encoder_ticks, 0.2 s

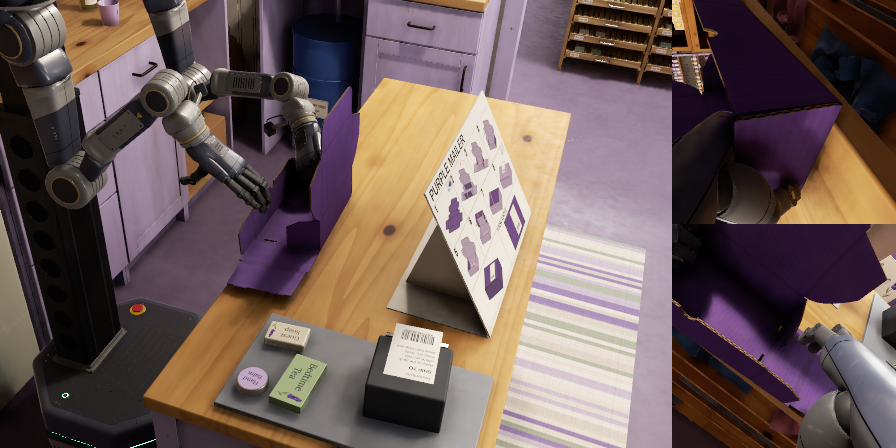R joints 3 13 -7 120 4 -101 2, 428 -163 1013, -10 3 -99, 99 9 -9, 96, tips 15 -36 106, 21 130 107, 4 130 108, -13 131 104, -30 124 85. L joints 19 15 -30 88 37 -56 -102, 564 85 926, 72 8 -69, -3 100 9, 4, tips 16 -39 123, 20 -59 124, 4 -57 126, -12 -56 121, -27 -57 109. Torso joints 686. Base. Camera 983 -1215 1810, -24 77 -59, 94 33 4
2083,2199,1963,3412,2091,896,2069,96,15,-36,106,21,130,107,4,130,108,-13,131,104,-30,124,85,2269,2224,1706,3047,2474,1408,889,4,16,-39,123,20,-59,124,4,-57,126,-12,-56,121,-27,-57,109,686,0,0,2048

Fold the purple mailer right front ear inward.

2131,2175,1996,3460,2156,809,1982,96,15,-37,106,21,129,108,4,130,108,-13,131,105,-31,125,84,2280,2200,1706,3068,2477,1399,867,0,18,-65,111,20,-49,120,5,-47,121,-12,-54,120,-27,-57,109,687,0,0,2048
